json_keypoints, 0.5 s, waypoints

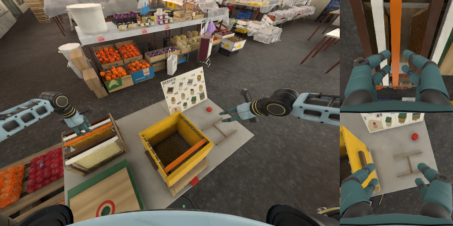R 490 -310 1078, 48 17 -86, 34 -94 0, 84, tips 19 -50 131, 19 50 131, -19 50 131, -19 -50 131. L 463 465 980, 0 0 -100, -83 -55 0, 24, tips 19 20 131, 19 -20 131, -19 -20 131, -19 20 131. Base. Head 0 50. Camera 130 0 1519, 64 0 -77, 0 -100 0
{"right": {"points": [432.6, -331.2, 1180.9, 472.5, -261.3, 1077.7, 508.4, -359.2, 1078.0], "thumb": [18.8, -50.4, 130.8], "index": [18.6, 50.2, 131.2], "middle": [-18.6, 50.3, 131.2], "ring": [-18.6, -50.4, 131.3]}, "left": {"points": [463.7, 464.7, 1100.0, 445.2, 452.5, 980.0, 481.6, 476.7, 980.0], "thumb": [19.1, 20.2, 131.4], "index": [18.6, -19.6, 131.1], "middle": [-18.6, -19.7, 131.0], "ring": [-18.6, 19.7, 131.0]}, "base": [0.0, 0.0, 0.000], "head": [0.000, 0.873]}

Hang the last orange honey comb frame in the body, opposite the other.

{"right": {"points": [432.5, -331.0, 1181.0, 472.3, -260.9, 1077.9, 508.3, -359.1, 1078.1], "thumb": [18.8, -50.6, 130.8], "index": [18.6, 50.5, 131.1], "middle": [-18.6, 50.9, 130.5], "ring": [-18.6, -51.1, 131.1]}, "left": {"points": [465.0, 465.4, 1056.7, 446.4, 453.1, 936.7, 483.0, 477.5, 936.6], "thumb": [19.0, 20.5, 131.5], "index": [18.6, -19.9, 131.2], "middle": [-18.6, -20.0, 131.1], "ring": [-18.6, 20.1, 131.1]}, "base": [0.1, -0.1, 0.000]}
